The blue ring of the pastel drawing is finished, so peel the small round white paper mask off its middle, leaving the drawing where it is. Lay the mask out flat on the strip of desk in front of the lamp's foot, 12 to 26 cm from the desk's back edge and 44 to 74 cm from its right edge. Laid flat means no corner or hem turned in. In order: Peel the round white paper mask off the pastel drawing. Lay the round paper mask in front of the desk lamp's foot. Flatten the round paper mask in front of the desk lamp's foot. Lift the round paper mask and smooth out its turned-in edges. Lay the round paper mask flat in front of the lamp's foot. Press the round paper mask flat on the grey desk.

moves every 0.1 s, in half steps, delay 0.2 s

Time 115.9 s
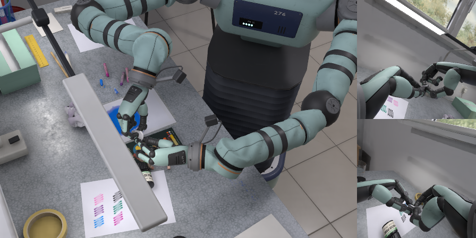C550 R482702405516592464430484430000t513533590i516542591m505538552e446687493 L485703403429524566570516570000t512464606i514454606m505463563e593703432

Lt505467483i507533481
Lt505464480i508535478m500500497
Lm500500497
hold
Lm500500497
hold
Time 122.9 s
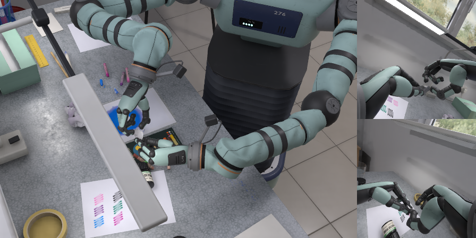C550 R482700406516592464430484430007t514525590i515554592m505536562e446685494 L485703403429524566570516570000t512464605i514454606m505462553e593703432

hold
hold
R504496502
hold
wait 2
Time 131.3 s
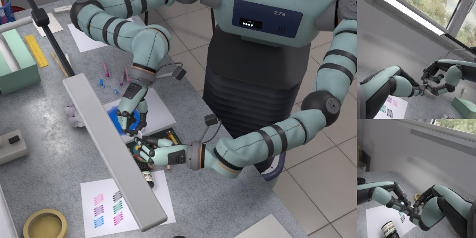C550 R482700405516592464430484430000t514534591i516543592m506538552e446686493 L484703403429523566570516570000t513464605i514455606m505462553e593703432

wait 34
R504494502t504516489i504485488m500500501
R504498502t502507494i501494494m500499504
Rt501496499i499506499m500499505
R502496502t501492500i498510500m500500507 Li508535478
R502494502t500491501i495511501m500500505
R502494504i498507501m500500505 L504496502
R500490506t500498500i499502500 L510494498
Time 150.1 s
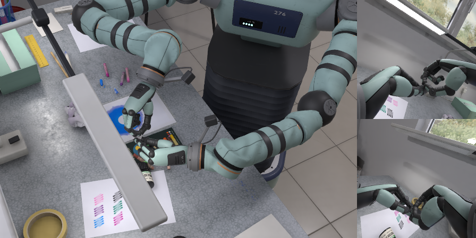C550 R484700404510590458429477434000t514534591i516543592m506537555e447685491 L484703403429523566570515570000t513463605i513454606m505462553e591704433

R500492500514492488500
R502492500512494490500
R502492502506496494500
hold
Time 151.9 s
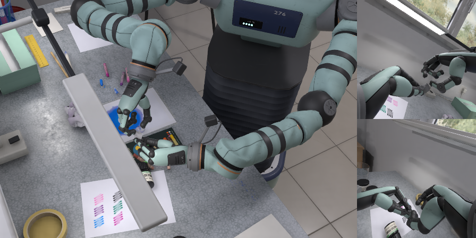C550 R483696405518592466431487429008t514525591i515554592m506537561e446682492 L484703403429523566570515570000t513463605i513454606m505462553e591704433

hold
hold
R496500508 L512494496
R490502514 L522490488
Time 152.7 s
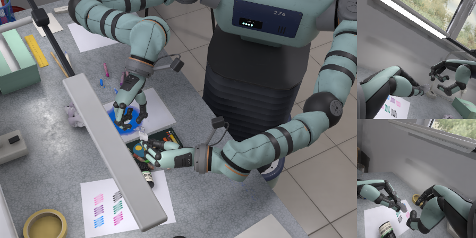C550 R480697408516592464430485430007t514525591i515553592m506537562e444682496 L490699399429523566570515570000t513463605i513454606m505462553e596703430

R498506504 L516432522
R502504500 L505436534
L499444534
L500452528
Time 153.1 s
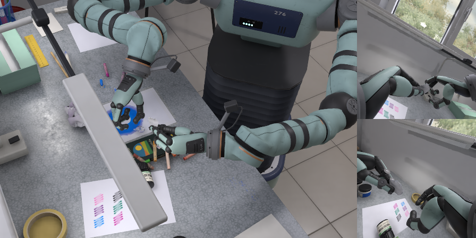C550 R479698408516592464430485430007t514525591i515553592m506537562e444683497 L493686403429523566570515570000t513463605i513454606m505462553e603697426

L502464522
L502474518
L502484510
hold
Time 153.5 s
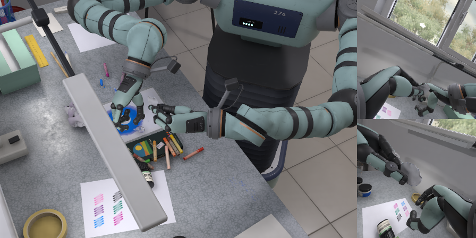C550 R479698408516592464430485430007t514525591i515553592m506537562e444683497 L493678407429523566570515570000t513463605i513454606m505462553e604693425

hold
hold
L504496502
hold
L504496500
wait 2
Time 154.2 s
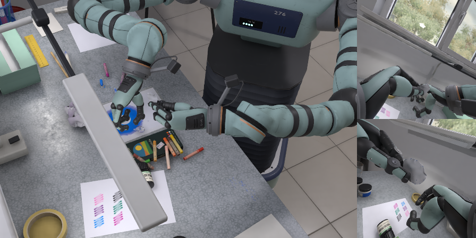C550 R479698408516592464430485430007t514525591i515553592m506537562e444683497 L493678407429523566570515570000t513463605i513454606m505462553e604693425

hold
L504508496
R502494500 L504524486
L504536480
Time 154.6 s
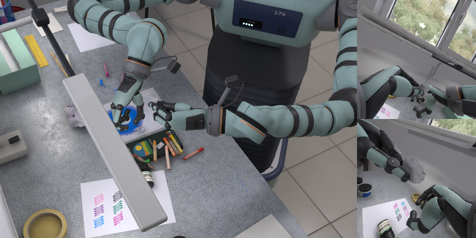C550 R479698408516592464430485430007t514525591i515553592m506537562e444683497 L493679407429523566570515570000t513463605i513454606m505462553e604693425

L506546474
R504494500 L504554472498498500500
L500562474
R502496500 L488558488
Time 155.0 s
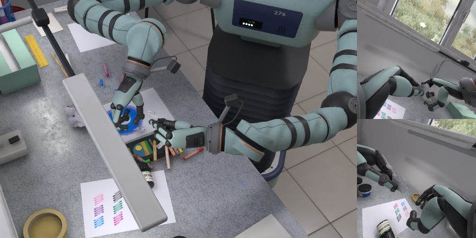C550 R479698408516592464430485430007t514525591i515553592m506537562e444683497 L493689401429523566570516570000t513463605i513454606m505462553e601700427

R502496500498498500500 L476550506
R502494500 L472536516
L474522520
L480508520
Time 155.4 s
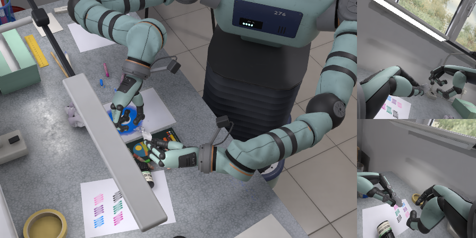C550 R479698407516592463431484430007t514525591i515553592m506537562e444683497 L488701400429523566570516570000t513463605i513454606m505462553e594704432

R504496500 L488500516
L496498510
hold
hold
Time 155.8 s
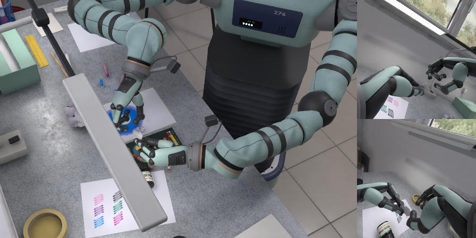C550 R479698407516592463431484430007t514525591i515553592m506537562e444683496 L484703403428524566570516570000t513463605i513454606m505462553e591705433

hold
R504502502
R506510500
R508512498
R508510498
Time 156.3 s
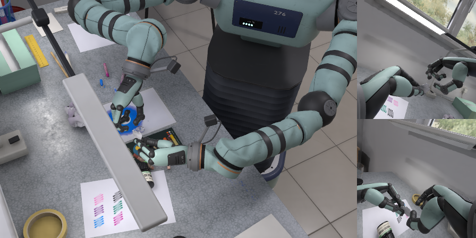C550 R479699407516592463431484430007t514525591i515553592m506537562e444684496 L484703403428524566570516570000t513463605i513454606m505462553e591705433

R506506500
R504502502 L504494504
R502500502
hold
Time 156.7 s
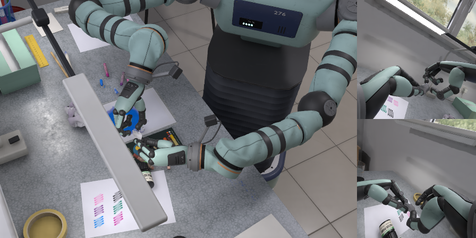C550 R480701406516592463431484430007t514525591i515553592m506537562e444685496 L484703403428524566570516570000t513463605i513454606m505462553e591705433

hold
R504496502t500502500i500497500
Rt500504500i500495500
hold
Rt500503500i501495500
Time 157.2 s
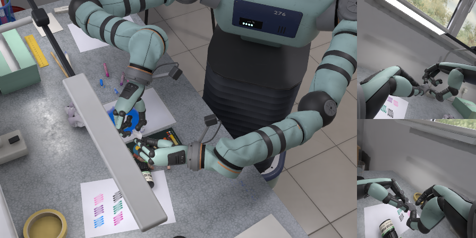C550 R480702406516592463431484430006t514526591i515552592m506537562e444685496 L484703403428524566570516570000t513463605i513454606m505462553e591705433

Rt500503500i501495500
Ri501495500
Rt500503500i500495500
Rt500504499
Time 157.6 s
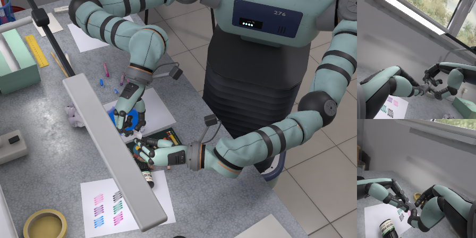C550 R480702406516592463431484430000t515530591i516546592m506537562e444685496 L484703403428524566570516570000t513463605i513454606m505462553e591705433

Rt500504500i500495499
Rt500505499i501495498
Rt500505499
Rt501503498i501497498
Rt501506497i501494496m500500498
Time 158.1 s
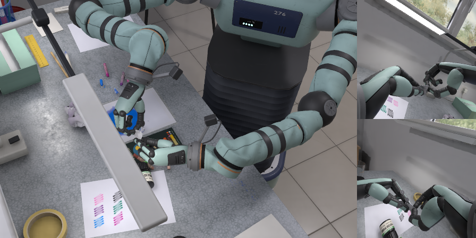C550 R480702406516592463431484430000t514532592i516543592m506537561e444685496 L484703403428524566570516570000t513463605i513454606m505462553e591705433

Rt501506496m500500497
Ri501494496
Rm500500497
hold
Rm500500497
hold
Rm500500497
hold
Rm500500498
Rm500500498
hold
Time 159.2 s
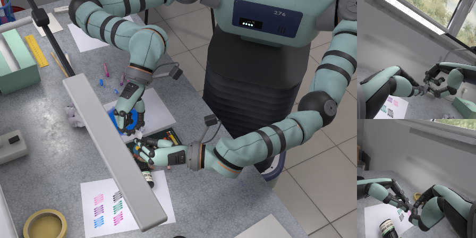C550 R480702406516592463431484430000t514532591i516543592m506537554e444685496 L484703403428524566570516570000t513463605i513454606m505462553e591705433

Rm500501498
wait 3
R502496500
R500494500
R500494502
R500494502
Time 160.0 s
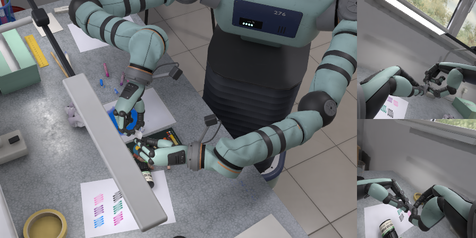C550 R480702406516592463431484430000t514532591i516543592m506538552e444685496 L484703403428524566570516570000t513463605i513454606m505462553e591705433

R500494502
R500494504
hold
R500494504
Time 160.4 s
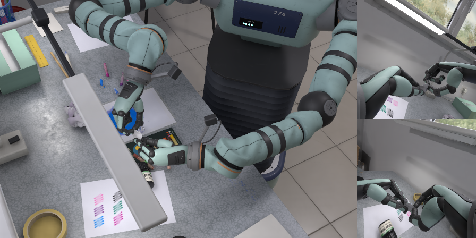C550 R480701406516592463431484430000t514532591i516542592m506538552e444685496 L484703403428524566570516570000t513463605i513454606m505462553e591705433

hold
R502492502
hold
R502494504
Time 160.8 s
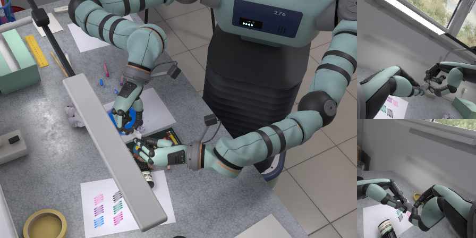C550 R479701406516592463431484430000t515532591i516542592m506538552e444685496 L484703403428524566570516570000t513463605i513454606m505462553e591705433

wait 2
R500494502
hold
R500494504
R500492504
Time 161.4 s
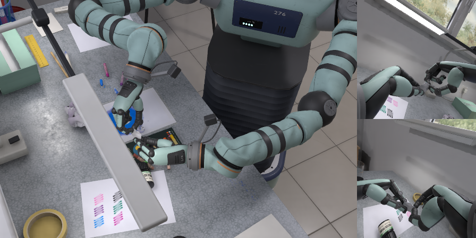C550 R479701407516592463431484430000t515532591i516542592m506538552e444684496 L484703403428524566570516570000t513463605i514454606m505462553e591705433

R500492504
R500492504
hold
hold
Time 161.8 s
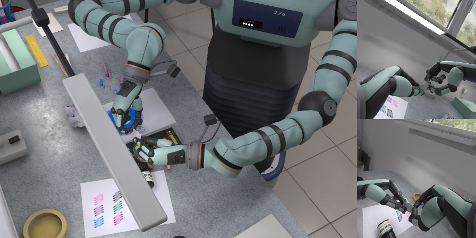C550 R479700407516592463431484430000t515532591i516542592m506538552e444684497 L484703403428524566570516570000t513463605i514454606m505462553e591705433

hold
R502494504
R502492504
R500492504
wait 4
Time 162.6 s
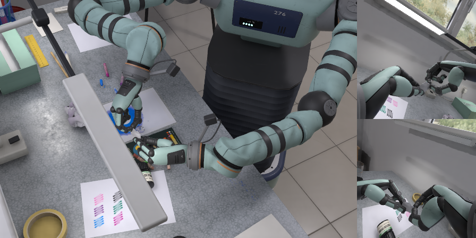C550 R479700407516592463431484430000t515532591i516542592m506538552e444684497 L484703403428524566570516570000t513463605i514454606m505462553e591705433

R502492506
R500492506
R500492504
R500492504
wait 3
R502494502t501505497i501496496m500500501
R504496500t500500498i500502498m499499504
Rt500495499i499509499m500498506
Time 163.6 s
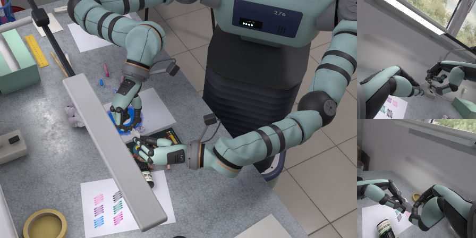C550 R479700407516592463431484430000t515532591i516542592m506538552e444684497 L484703403428523566570516570000t513463605i514454606m505462553e591705433

Rt500493500i499511500m500499508
Rm500500506
R502494504
R500492508m500500502
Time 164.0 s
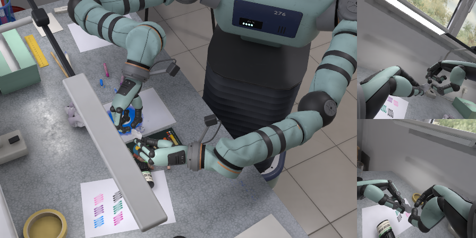C550 R479700407516592463431484430003t515528590i515551591m506536559e444684497 L484703403428524566570516570000t513463605i513454606m505462553e591705433

R498488510m500500501
R496488508
R498488506
R500492504
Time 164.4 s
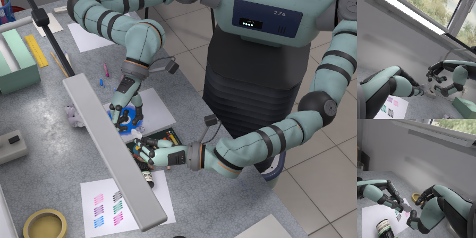C550 R478699408516592463431484430007t515526591i515554592m506536562e443683499 L484703403428524566570516570000t513463605i513454606m505462553e591705433

hold
hold
L512494496
L522488488e508490492
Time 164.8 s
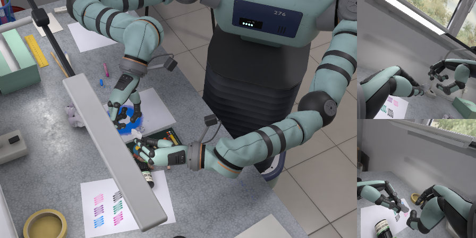C550 R477698409516592463431484430007t515526591i515554592m506536562e443682499 L484703403428524566570516570000t513463605i513454606m505462553e591705433

R504496502 L530478485e516486486
L536466485
L534448497
L526434510
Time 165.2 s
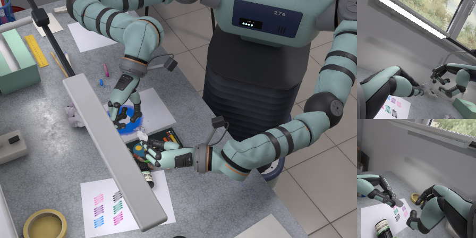C550 R477698409516592463431484430007t515526591i515554592m506536562e443683499 L490699399428524566569516570000t513463605i513454606m505462553e596703430

L512430526
L499434536
L495442536
L495454532
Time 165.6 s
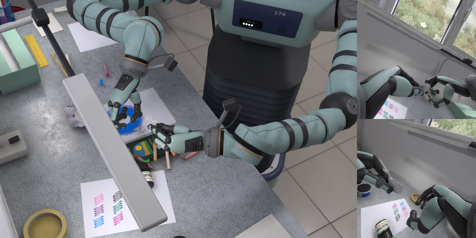C550 R477698409516592463431484430007t515526591i515554592m506536562e443682499 L492685403428524565569516570000t513463605i513454606m505462553e602697426

L498464524
L500474516
L502484510
Li508536478
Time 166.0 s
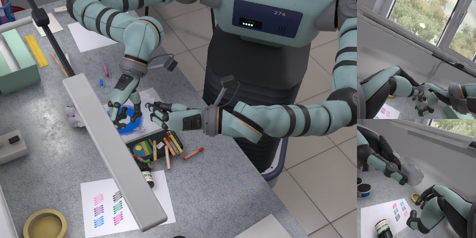C550 R477698409516592463431484430007t515526591i515554592m506536562e443683499 L491678408428524566569516570000t513463605i513454606m505462553e603692425

hold
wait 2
R502494498504498498500 L506500502496502504500
R502494494508496494500 L508504500492504508500
R504494492512496490500 L510506498490506510500
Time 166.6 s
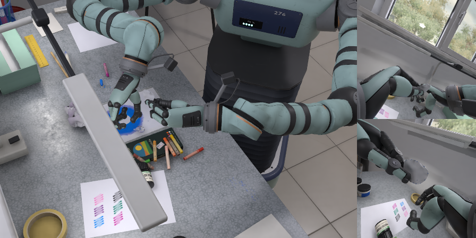C550 R477698409517592465431486429007t515526591i515554592m506536562e443682499 L491678409429524566570518569000t512463605i513454606m505462553e603693425

R504492492512494490500 L510508498488508510500
R504490492512494490500 L510508500488508510500
R504490492512494490500 L510508500488506512500
R504492492510494490500 L510506500488506512500
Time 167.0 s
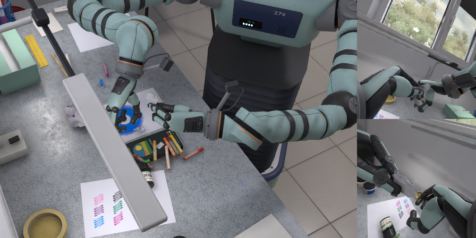C550 R478697407526593474433498426007t515526591i515554592m506536562e444681496 L493680408430524568572528564000t512463605i513454606m505462553e601699427

R504494492508496492500 L510506500492506508500
R504494496504498496500 L506502500496502504500
L504498502498500502500
R502496502500500500500
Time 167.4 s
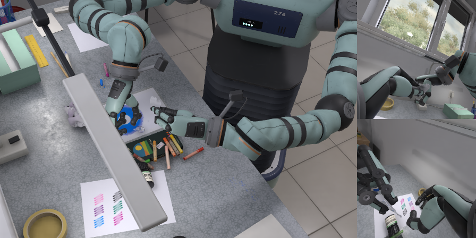C550 R479696405532593481436507423007t515526591i515554592m506536562e446681493 L494682407431524568572537559000t512463605i513454606m505462553e600702428

hold
R502496502
hold
L504498500
R504496502498500502500 L508510490502500498500
R506496504496502504500 L512524480504498496500
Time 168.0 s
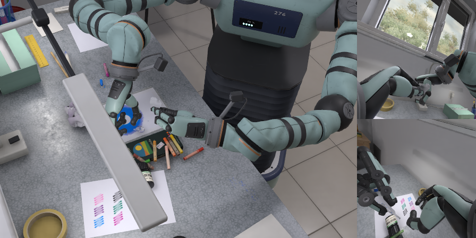C550 R478696405532593482436507423007t515526591i515554592m506536562e446681493 L494682407431525568572537559000t512463605i513454606m505462553e600702429

R506496504494504506500 L512528476506496496500
R506496504494502506500 L510530476506496496500
R506496504494502506500 L506530480506496494500
R506496504492504506500 L500530486506496494500
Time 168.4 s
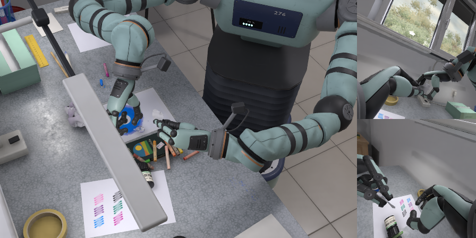C550 R479696405528593477435502424007t515526591i515554592m506536562e445681494 L496689402431524568572532562000t512463605i513454606m505462553e600704429

R506496502492504506500 L496528492506496494500
R506496502492504506500 L490526496506496494500
R506496504494504506500 L486524500508496494500
R506496504494502506500 L482522506508496492500
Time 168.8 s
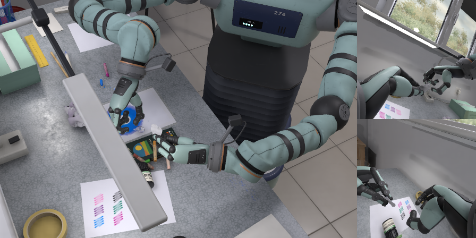C550 R480696405523593471432494427007t515526591i515554592m506536562e445681494 L494696399430524567571526565000t512463605i513454606m505462553e597705430

R506496504494504506500 L478518512506496494500e480492506
R506498504494504506500 L474516516504496494500
R506496502494502506500 L472512520504496494500
R506496502494502504500 L474510520504496496500
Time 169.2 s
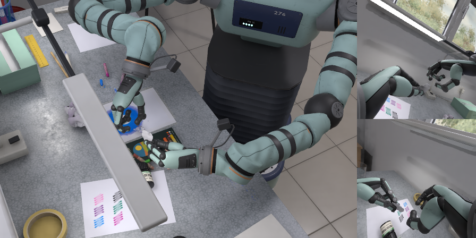C550 R480696406518592466431488429007t515526591i515554592m506536562e445682494 L488701400429523567571519568000t512463605i513454606m505462553e594704432

L486502514504498498500
hold
hold
hold
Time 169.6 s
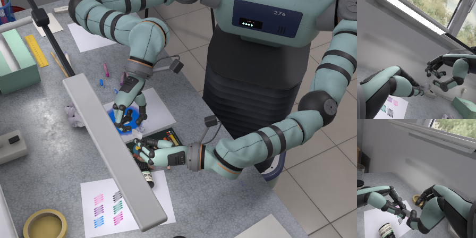C550 R481696406516592464430485430007t515526591i515554592m506536562e445682494 L484703403429523566570515570000t512463605i513454606m505462553e591704433

hold
hold
hold
hold
hold
hold
hold
hold
hold
hold
hold
hold
hold
hold
hold
hold
hold
hold
hold
hold
hold
hold
hold
hold
hold
hold
hold
hold
hold
hold
hold
hold
hold
Li508536478
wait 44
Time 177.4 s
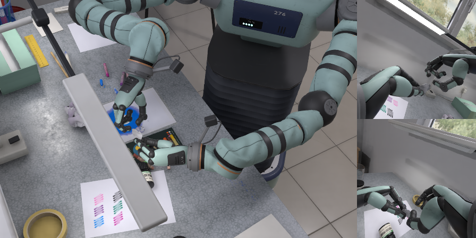C550 R481696406516592464430485430007t515526591i515554592m506536562e445682494 L484703403429523566570515570000t512463605i513454606m505462553e591704433

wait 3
R504498502
R506504502
R510510500
R510510498
R510510498
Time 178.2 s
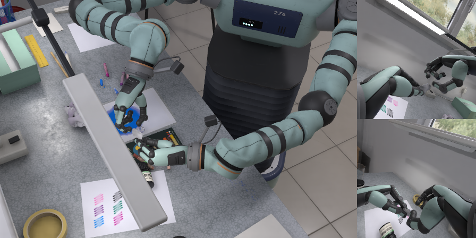C550 R481698406516592464430485430007t515526591i515554592m506536562e445683494 L484703403429523566570515570000t512463605i513454606m505462553e591704433

R508506500
R506502502
hold
hold
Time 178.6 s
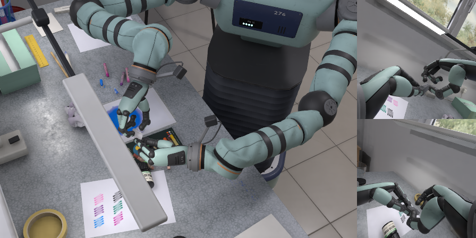C550 R483700405516592464430485430007t515526591i515554592m506536562e446684493 L484703403429523566570515570000t512463605i513454606m505462553e591704433

hold
R502498500t500505500i500495500
hold
Ri501495500
Ri501495500
Rt500502500i501495500
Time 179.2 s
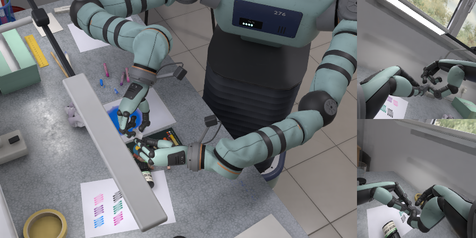C550 R483700405516592464430485430001t515529591i515550592m506536562e446684493 L484703403429523566570515570000t512463605i513454606m505462553e591704433

Rt500502500i500495500
Rt500503500i500496500
Rt500504500i500497499
Rt500504500i501495498
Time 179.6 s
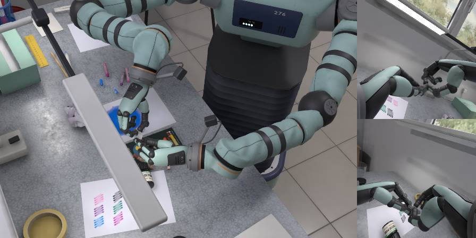C550 R483700405516592464430485430000t515532591i516544592m506536562e446684493 L484703403429523566570515570000t512463605i513454606m505462553e591704433

Rt500505499
Rt500501499i500498499
Rt500504497i501495497m500500499
Rt500506496i501494496m500500497
hold
Rm500500497
Rm500500497
hold
Rm500500497
hold
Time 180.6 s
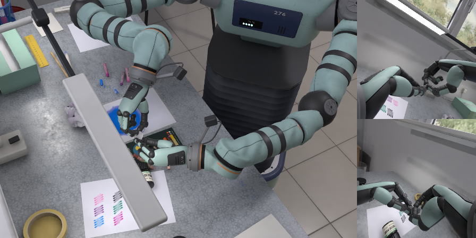C550 R483700405516592464430485430000t515533591i516543592m506537557e446684493 L484703403429523566570515570000t512463605i513454606m505462553e591704433

Rm500500497
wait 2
R502494502m500501499
Rm500501499
R500492502
hold
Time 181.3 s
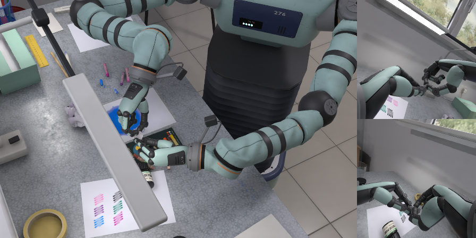C550 R482700405516592464430485430000t515533591i516543592m506537554e446684493 L484703403429523566570515570000t512463605i513454606m505462553e591704433

R502492502
R502492502
R500490502
hold
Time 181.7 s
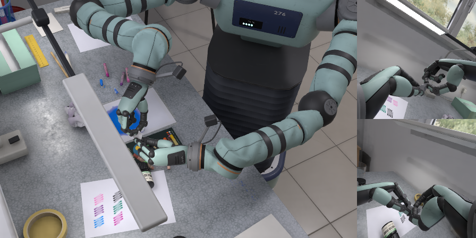C550 R482700405516592464430485430000t515533591i516543592m506538553e446684493 L484703403429523566570515570000t512463605i514454606m505462553e591704433

R502490504t501506497
hold
hold
R502492502
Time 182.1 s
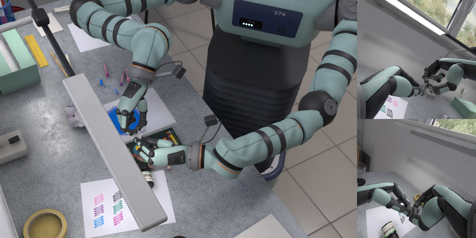C550 R482699405516592464430485430000t514533591i516543592m506538553e445684494 L484703403429523566570515570000t512463605i514454606m505462553e591704433

hold
hold
R502492504
hold
hold
R502492502
hold
R502490504
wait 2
